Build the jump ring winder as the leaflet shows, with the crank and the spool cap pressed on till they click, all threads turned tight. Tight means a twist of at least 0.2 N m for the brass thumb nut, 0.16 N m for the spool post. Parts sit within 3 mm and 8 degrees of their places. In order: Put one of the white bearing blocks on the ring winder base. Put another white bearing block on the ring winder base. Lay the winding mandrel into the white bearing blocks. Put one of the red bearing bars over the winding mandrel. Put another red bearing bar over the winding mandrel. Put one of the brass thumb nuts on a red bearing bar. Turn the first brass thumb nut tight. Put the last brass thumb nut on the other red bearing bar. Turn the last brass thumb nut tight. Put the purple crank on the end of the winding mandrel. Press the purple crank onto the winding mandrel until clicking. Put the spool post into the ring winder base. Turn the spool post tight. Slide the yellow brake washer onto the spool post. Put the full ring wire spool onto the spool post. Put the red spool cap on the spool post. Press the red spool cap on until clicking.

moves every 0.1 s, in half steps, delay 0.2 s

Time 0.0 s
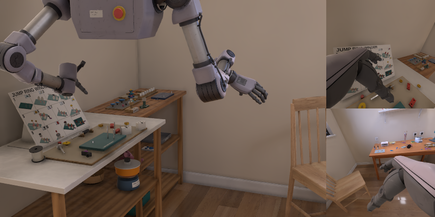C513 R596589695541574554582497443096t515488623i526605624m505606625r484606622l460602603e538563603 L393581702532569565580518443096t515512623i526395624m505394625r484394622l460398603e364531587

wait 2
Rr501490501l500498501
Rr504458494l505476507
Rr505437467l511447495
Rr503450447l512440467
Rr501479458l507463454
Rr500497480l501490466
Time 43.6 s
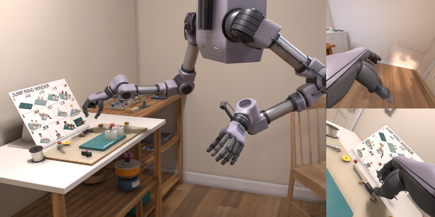C513 R400622735472596506404472500030t515524625i522569625m505569626r489540566l473538560e517586748 L536608560430569481490518598096t515512623i526395624m505394625r484394622l460398603e642559614

R488558500498524496500
R498534503
R500514500
hold
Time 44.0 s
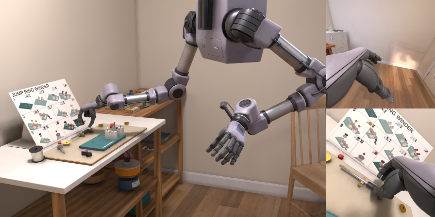C513 R394634736480598508408479534030t515525625i522569625m505569626r489540566l473538560e507589734 L536608560430569481490518598096t515512623i526395624m505394625r484394622l460398603e642559614

hold
R497514501
R494526501498502499500
R493530500
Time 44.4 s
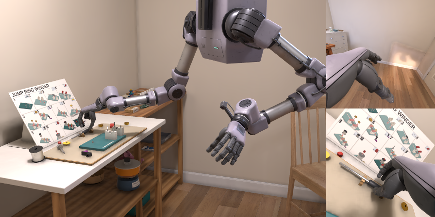C513 R394636736480598508409479535030t515525625i522569625m505569626r489540566l473538560e507589733 L536609560430569481490518598096t515512623i526395624m505394625r484394622l460398603e642559614

R494524501
R497516501
hold
R500500500
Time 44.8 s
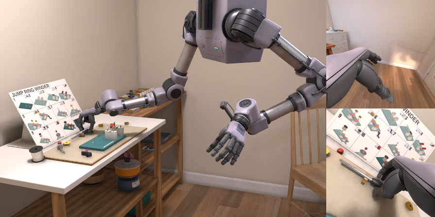C513 R393641736481598508409480536030t515525625i522569625m505569626r489540566l473538560e505588731 L536608560430569481490518598096t515512623i526395624m505394625r484394622l460398603e642559614

hold
Rt500503500i500498500m500497500
Rt500506500i499494500m500494500
Rm500494500
Rt500505500i499494500m500494500
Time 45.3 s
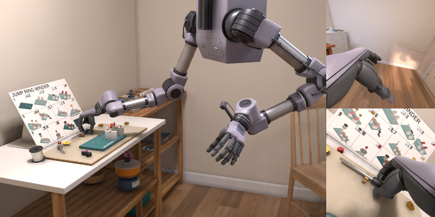C513 R393642737481598508409479536028t515525625i522569625m505568626r489540566l473538560e505588731 L536609560430569481490518598096t515512623i526395624m505394625r484394622l460398603e642559614

Rt500505500i499494500m500494500
Rt500500499i499494500m500494500
Rt500502499i500498499m500498499
Rt501513496i500495498m500494497r500500499l500500499
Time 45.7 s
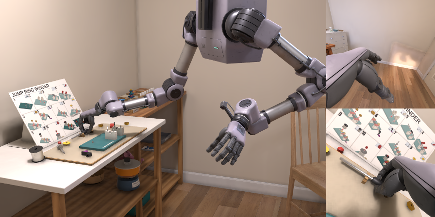C513 R393642737481598508409479536016t515530625i522561626m505561626r489540566l473538560e505588731 L536609560430569481490518598096t515512623i526395624m505394625r484394622l460398603e642559614

Rt502525492i499491496m500491495r500500497l500500497
Rt503531488i499487495m500487493
R498494499r500500497l500500498
R500472500501500503500i499486495m500486493r500500497l500500498
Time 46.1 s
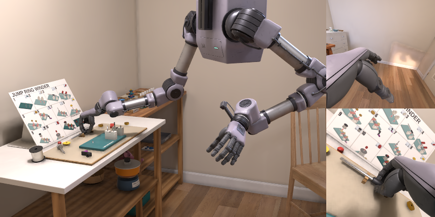C513 R393642737481598508409480536013t515532624i522560625m505559626r489540565l473538558e505588731 L536609560430569481490518598096t515512623i526395624m505394625r484394622l460398603e642559614

R500442500500500504500t504528489l500500498
R508414498499498509500r500500497l500500498
R520398491499498513500
R551412471497498517500r500501497l500501498
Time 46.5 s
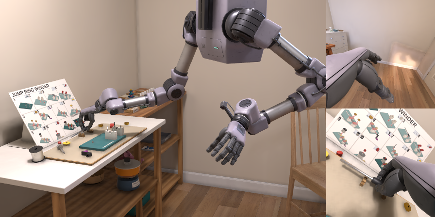C513 R393636736479598508409478536012t514532624i522559625m505559626r489540561l473538555e506589733 L536608560430569481490518598096t515512623i526395624m505394625r484394622l460398603e642559614

R581436454497500517500
R602462444498500515500
R607478440500500512500r500501498l500501498
R609492436503500502500
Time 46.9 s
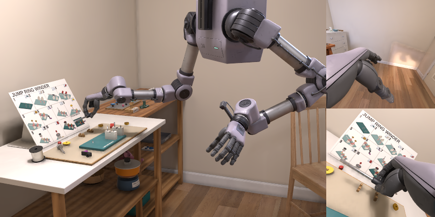C513 R402618731469595506412469535012t514533624i522560625m505559626r488541558l473539553e518591737 L536609560430569481490517598096t515512623i526395624m505394625r484394622l460398603e642559614

R604504436505502492500
R584530446507502488500
R560556462506500490500
R532566480504500493500
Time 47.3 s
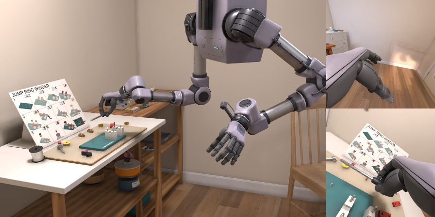C513 R424615719466594508413466535012t514532624i522560625m505559626r488542556l472540551e540594726 L536609560430569481490518598096t515512623i526395624m505394625r484394622l460398603e642559614

R513558491
R501534498
hold
hold
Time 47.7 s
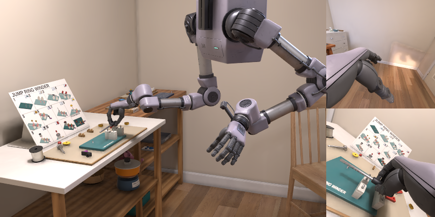C513 R433627714471595512412469535012t514532624i522560625m505559626r488542556l472540551e548594718 L536609560430569481490518598096t515512623i526395624m505394625r484394622l460398603e642559614

hold
R502502501497498501500
R503504502492496502500
R505506503491498504500
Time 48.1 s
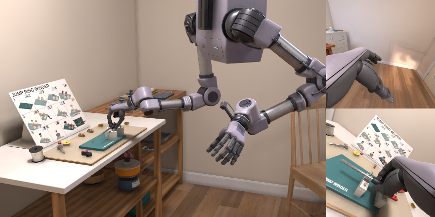C513 R433629714471595511412469535012t514532624i522560625m505559626r488542556l472540551e548594718 L536609560430569481490518598096t515512623i526395624m505394625r484394622l460398603e642559614

R501508503
R500510500
R498510499
R500510500
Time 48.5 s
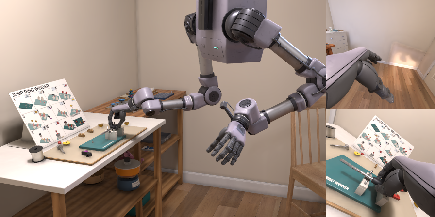C513 R433630714469595506412469535012t514532624i522560625m505559626r488542556l472540551e549593721 L536609560430569481490518598096t515512623i526395624m505394625r484394622l460398603e642559614

R500510500t505528488i499485494r500501500l500501499
R500508500
R500508500
R500506500
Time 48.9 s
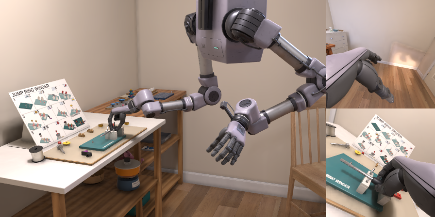C513 R433632714469595506412469535012t515533624i522560625m505559626r488543556l472540551e549593721 L536609560430569481490518598096t515512623i526395624m505394625r484394622l460398603e642559614

R500504500
hold
hold
R500502500t503521492i499489496m500489495
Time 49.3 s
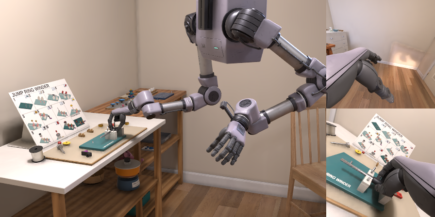C513 R433634714469595506412469535012t515533624i522560625m505559626r488543556l472541550e549593721 L536609560430569481490518598096t515512623i526395624m505394625r484394622l460398603e642559614

Rt501507498i500496499m500496499
Rt500499500i500501500m500501500
R500500500
R503496499i500501500m500501500
R503490499t500499500i500501500m500501500
R506470499498498499500t500498500i500503500m500503500
R508448503499498497500t500494499i501506499m500507499r500499503l500499503
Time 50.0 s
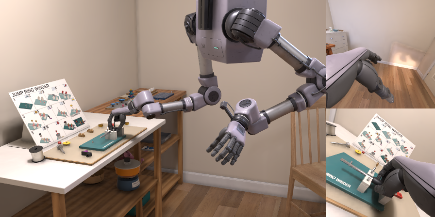C513 R433633714469595506412469535016t515530624i522562626m505561626r488543556l472541550e549593721 L536609560430569481490518598096t515512623i526395624m505394625r484394622l460398603e642559614

R505430522499498490500t500494500i501507500m500508500r500498506l500499504
R498428548499498483500m500505500r500497507l500499504
R490448583497496479500m500502500r500498506l500499505
R487476610498494477500i500501500r500499504
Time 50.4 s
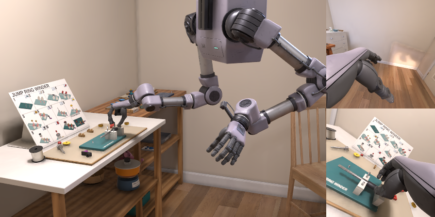C513 R435624716472596505410472534027t515526624i522567625m505568625r488542559l472540553e549593722 L536608560430569481490518598096t515512623i526395624m505394625r484394622l460398603e642559614

R489508618498494477500r500500503l500499504
R489532607497496479500l500499502
R490564572497496479500
R494586536496496481500
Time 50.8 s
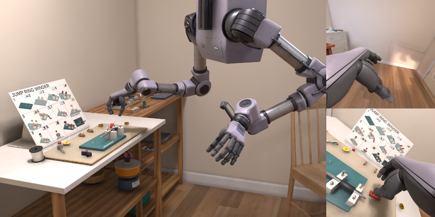C513 R433618736487599503406486531031t515524624i522570626m505570626r489540565l473539558e539585755 L536609560430569481491517598096t515512623i526395624m505394625r484394622l460398603e642559613

R498582506496498488500
R500564500499498494500
R500534500
hold
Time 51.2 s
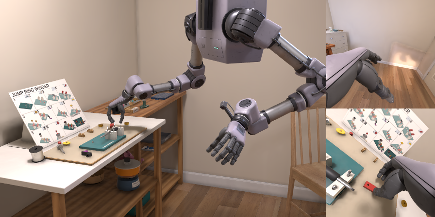C513 R432634745500600499404500529031t515524624i523570626m505570625r489540566l473538559e534581763 L536608560430569481490518598096t515512623i526395624m505394625r484394622l460398603e642559614

hold
hold
R500512500
R498524499
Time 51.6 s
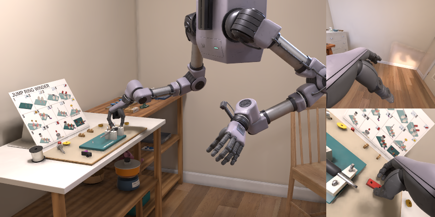C513 R432638745500600500404500528031t515524624i523570626m505570625r489540566l473538559e535582760 L536609560430569481490518598096t515512623i526395624m505394625r484394622l460398603e642559614

R498528499
R499522497
R500512500
hold
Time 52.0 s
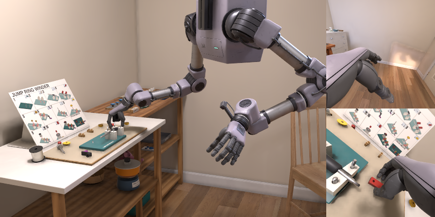C513 R432642745500600500404500528031t515524624i523570626m505570625r489540566l473538559e535584758 L536608560430569481490518598096t515512623i526395624m505394625r484394622l460398603e642559614

hold
R500500500t500502500i500498500m500498500
Rt500505500i499494500m500495500
Rm500495500
Rt500504500i499494500m500494500
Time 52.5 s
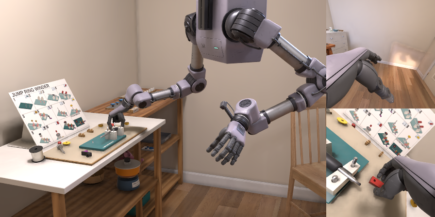C513 R432643745500600500404500528029t515525624i522569626m505569626r489540566l473538559e535584757 L536609560430569481490518598096t515512623i526395624m505394625r484394622l460398603e642559614

Rt500504500i499494500m500494500
Rt500504500i499494500m500494500
Rt500499500i500498500m500497500
Rt501508498i500496498m500497498r500500499
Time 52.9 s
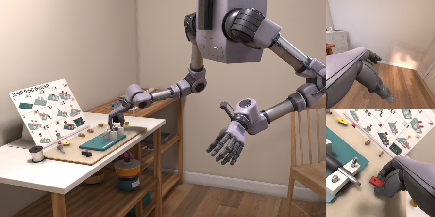C513 R432643745500600500404500528018t515529625i522561626m505562626r489540566l473538559e535584757 L536609560430569481490518598096t515512623i526395624m505394625r484394622l460398603e642559614

Rt502517495i499492497m500494497r500500497l500500497
Rt502524492i499490496m500491495
R500496500t502522492r500500497
R500470500502492504500i499488496m500490496r500500497l500500498
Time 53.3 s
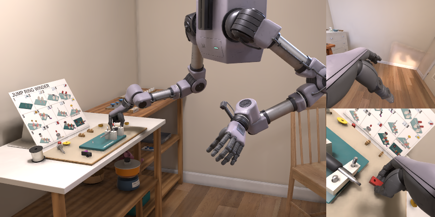C513 R432643745500600500404500528015t515530624i522560625m505560625r489540564l473538557e535584757 L536609560430569481490518598096t515512623i526395624m505394625r484394622l460398603e642559614

R500440500502480508500l500500498
R503412492505458518500t502521493r500500497l500500498
R503402476508438524500
R503414438512426529500m500489495r500501497l500501498
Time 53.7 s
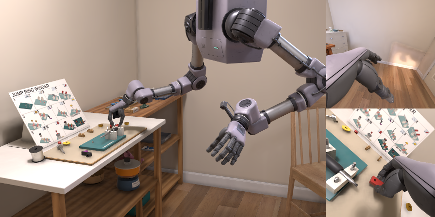C513 R432635745496600501402496519015t515531624i522560626m505560626r489540561l473538555e536581762 L536608560430569481491517598096t515512623i526395624m505394625r484394622l460398603e642559614

R500438410513424527500
R497466399515426517500
R494482409517428503500t503521493r500501498l500501498
R490494425513428487500
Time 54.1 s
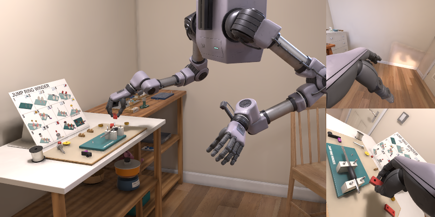C513 R432619732476597503408478468015t514531624i522560626m505560625r488541557l473539553e539572774 L536609560430569481490518598096t515512623i526395624m505394625r484394622l460398603e642559614

R489500434510426473500
R489504439507424467500
R490508441504428467500
R492516445502444475500
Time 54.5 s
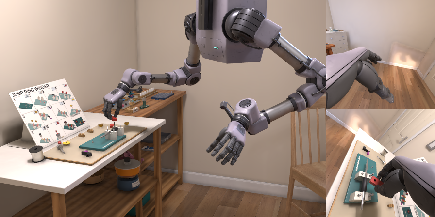C513 R430619717485599502434491425015t515531624i522560626m505560625r488542556l472540551e529576769 L536609560430569481490518598096t515512623i526395624m505394625r484394622l460398603e642559614

R496522455498468485500
R500518474498484492500
R501506491
hold
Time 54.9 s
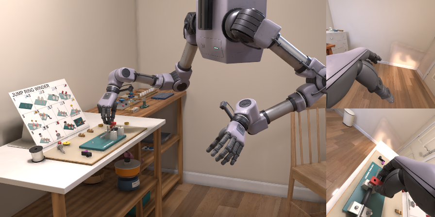C513 R430622706499600500463500407015t515531624i522560626m505560625r488542556l472540551e513582755 L536608560430569481490518598096t515512623i526395624m505394625r484394622l460398603e642559614

hold
hold
R500502500497498501500
R500504500496498500500
R499508502497498501500
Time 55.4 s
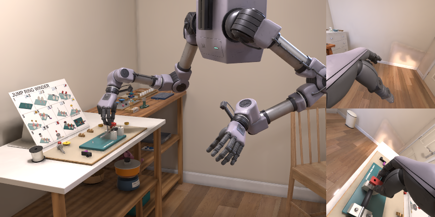C513 R430622706500600500464500407015t515531624i522560626m505560625r488542556l472540551e512583754 L536609560430569481490518598096t515512623i526395624m505394625r484394622l460398603e642559614

R500510500
R500512500
R500512500
R500512500
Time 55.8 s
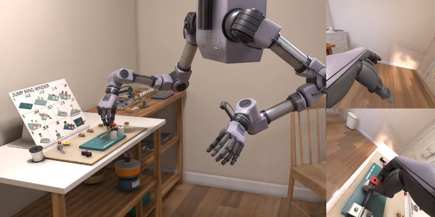C513 R430624706499600498465498406015t515531624i522560626m505560625r488542556l472540551e513583754 L536609560430569481490517598096t515512623i526395624m505394625r484394622l460398603e642559614

R500512500
R500510500
R500510500
R500510500
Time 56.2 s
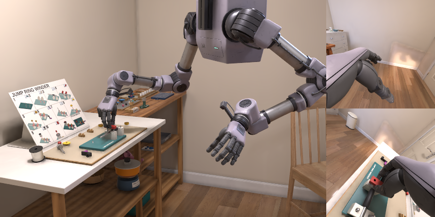C513 R430626706499600498465498406015t515531624i522560626m505560625r488542556l472540551e513583753 L536609560430569481490518598096t515512623i526395624m505394625r484394622l460398603e642559614

R500512500
R500514500
R500500500
hold
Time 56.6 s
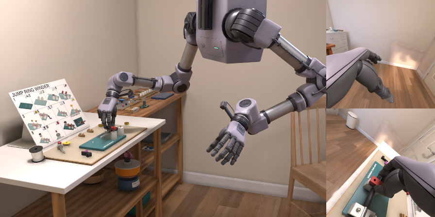C513 R430628706499600498465498406014t515531624i522560626m505560625r488542556l472540551e513584752 L536609560430569481490517598096t515512623i526395624m505394625r484394622l460398603e642559614

hold
hold
hold
hold
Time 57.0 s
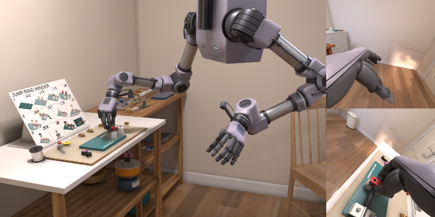C513 R430627706499600498465498406015t515530624i522560626m505560625r488542556l472540551e513584752 L536609560430569481490517598096t515512623i526395624m505394625r484394622l460398603e642559614

R502502501
R503502499
R502502501
R501502503
R498500503
R497500501
hold
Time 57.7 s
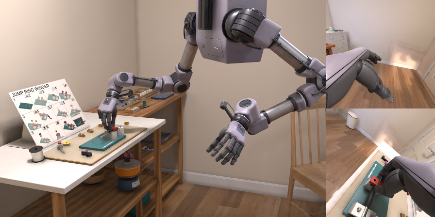C513 R430628706499600498465498406015t515531624i522560626m505560625r488542556l472540551e513584753 L536608560430569481490518598096t515512623i526395624m505394625r484394622l460398603e642559614

R498500499
R499500497
hold
R503500499
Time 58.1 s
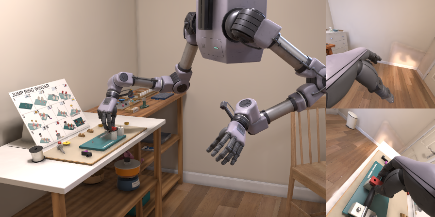C513 R430628706500600498465498406015t515531624i522560626m505560625r488542556l472540551e513584752 L536609560430569481490518598096t515512623i526395624m505394625r484394622l460398603e642559614

hold
R502502501
hold
hold
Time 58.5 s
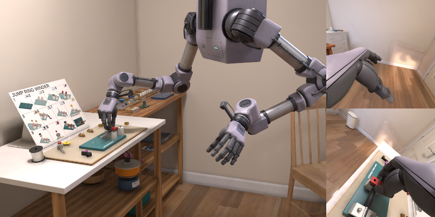C513 R430628706499600498465498406015t515530624i522560626m505560625r488542556l472540551e514584752 L536609560430569481490518598096t515512623i526395624m505394625r484394622l460398603e642559614

hold
R500500500499498497500
R499502502498496496500
R497506501
R499510502499498497500
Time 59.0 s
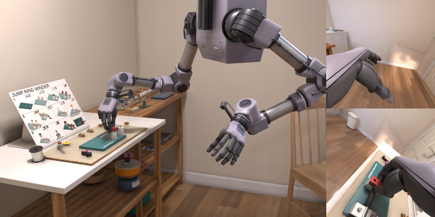C513 R430628706501600498466498406015t515530624i522560626m505560625r488542556l472540551e513584752 L536609560430569481490518598096t515512623i526395624m505394625r484394622l460398603e642559614

R500510500
hold
R500500500t501521493m500490496r500501500l500501500
hold
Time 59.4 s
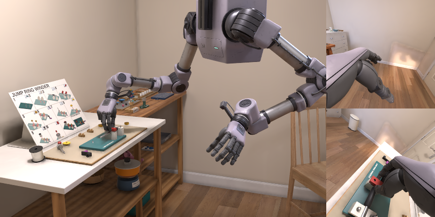C513 R430629706502600497467498405015t515531624i522560626m505560625r488542556l472540551e512584752 L536609560430569481490517598096t515512623i526395624m505394625r484394622l460398603e642559614

hold
R500500500
hold
hold
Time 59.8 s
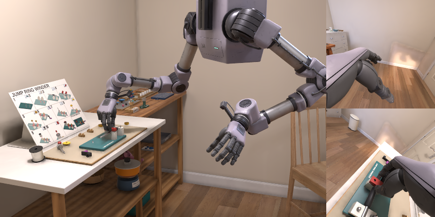C513 R430629706502600497467498406015t515531624i522560626m505560626r488543556l472540551e512584752 L536609560430569481490518598096t515512623i526395624m505394625r484394622l460398603e642559614

R500504500t501518494i499490496m500491496
Rt501508498i500496498m500496498
Rt500499500i500501500m500501500
R500500500
R502498501
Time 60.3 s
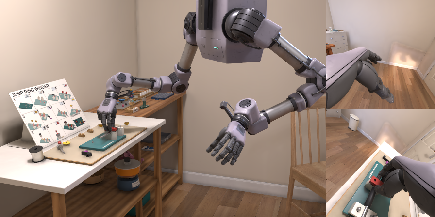C513 R430629706502600497467498406016t515530624i522561625m505561626r488543556l472540551e512584752 L536609560430569481490518598096t515512623i526395624m505394625r484394622l460398603e642559614

R502490501499502502500t500499500i500501500m500501500
R500468500501506506500t500498500i500502500m500502500
R500448507504516509500t500494500i501507500m500507500r500499502l500499502
R497444546504532517500t500494500i501507500m500507500r500499505l501498505
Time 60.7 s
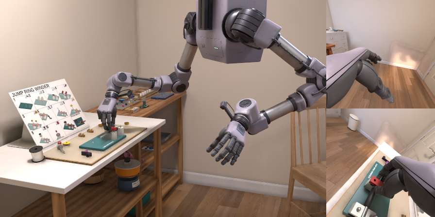C513 R430628706501600497466498406019t515528624i522563626m505563626r488543556l472540551e512584752 L536609560430569481490518598096t515512623i526395624m505394625r484394622l460398603e642559614

R495454587503544525500t500497500r500499505l501498506
R494470614501550532500r500499506l500499505
R493482621500554533500t500501500m500500499r500499505l500499503
R491492615496550526500r500499504l500499502
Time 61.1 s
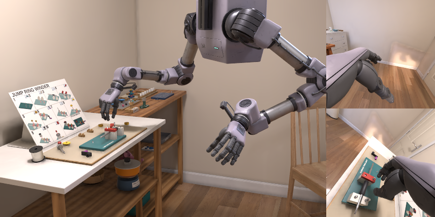C513 R428617718487599501445494417032t515523624i523570626m505570626r488541561l473538556e518576767 L536609560430569481491517598096t515512623i526395624m505394625r484394622l460398603e642559614

R491496612493546519500
R488502613491542504500l500500501
R485508621487544487500r500500501
R482520623485546479500
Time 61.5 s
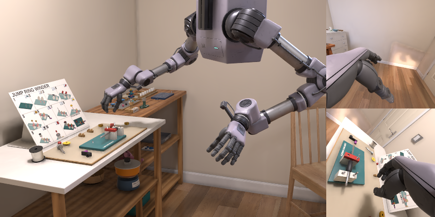C513 R426615741473596505422481440031t515524624i523570626m505569625r489540565l473537559e526553789 L536608560430569481491517598096t515512623i526395624m505394625r484394622l460398603e642559613

R479532619488546478500
R484556594489546479500
R490576553494540480500
R498588515493532481500
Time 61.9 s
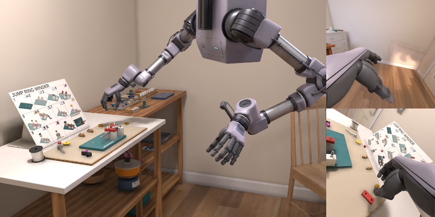C513 R422620766488599502405490470031t515524624i523570626m505569625r489540566l473537559e518535796 L536609560430569481491517598096t515512623i526395624m505394625r484394622l460398603e642559614

R499576497496518488500
R499552497
R501526498
R501508498
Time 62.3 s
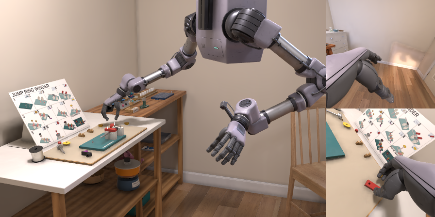C513 R422636770499600499401499489031t515524624i523570626m505569625r489540566l473538559e522558785 L536608560430569481490518598096t515512623i526395624m505394625r484394622l460398603e642559614

hold
hold
R500512500
R500524500
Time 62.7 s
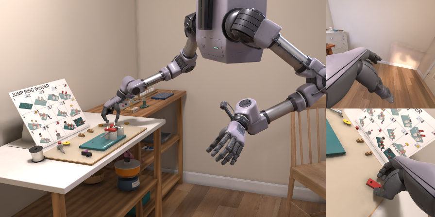C513 R422638770499600500401499488031t515524624i523570626m505569625r489540566l473538559e523562782 L536609560430569481490518598096t515512623i526395624m505394625r484394622l460398603e642559614

R501528498
R500524500
R500514500
hold
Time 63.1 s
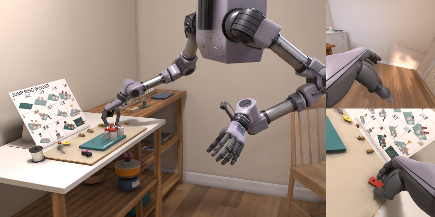C513 R422642770499600499401499488031t515524624i523570626m505569625r489540566l473538559e523565780 L536608560430569481490518598096t515512623i526395624m505394625r484394622l460398603e642559614

R500500500
hold
Rt500501500i500497499m500499500
Rt500504500i499494499m500496500
hold
Rt500504500i500496500m500496500
